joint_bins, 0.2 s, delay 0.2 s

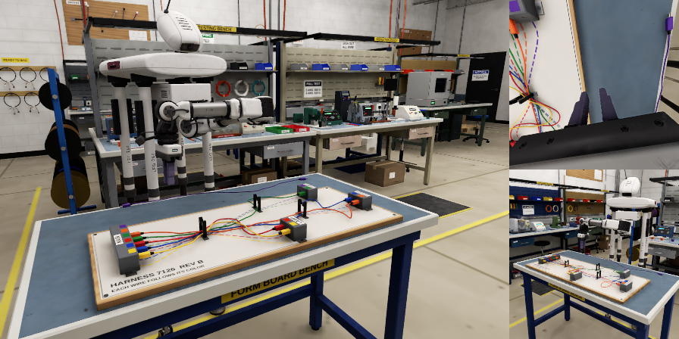R joints -18 102 81 122 77 88 -8, 528 -294 134, 2 -6 -100, -99 13 -2, 21. Torso joints 614. Base. Camera 1488 -805 437, -71 66 -25, 68 73 -1

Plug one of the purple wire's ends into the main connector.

141 129 124 145 133 118 94 48 128 128 128 128
